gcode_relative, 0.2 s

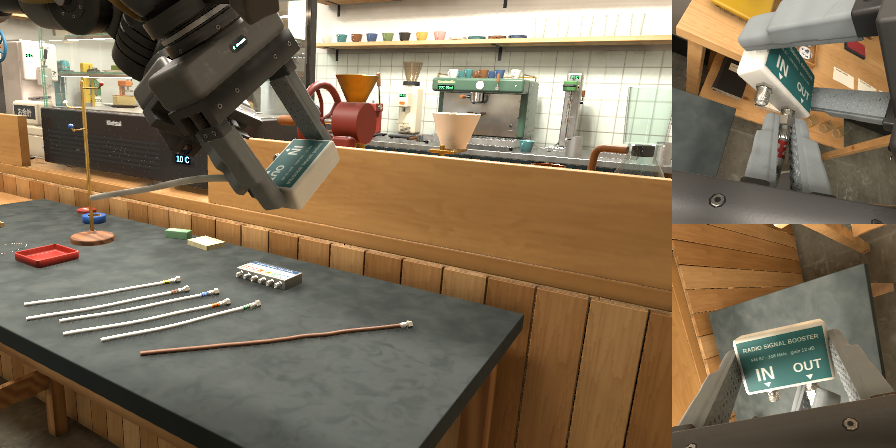R 489 -136 295, 51 -30 -81, -85 0 -53, 69. L 480 -93 278, -18 -78 -60, -96 0 28, 11. Camera 130 -407 352, 82 52 -23, 54 -84 4

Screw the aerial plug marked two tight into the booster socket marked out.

T1 G91 G1 X0.0 Y0.0 Z0.0 A0.0 B0.0 C0.0 S59.6
T2 G91 G1 X0.7 Y0.3 Z-0.3 A-0.2 B-9.5 C-0.3 S0.0
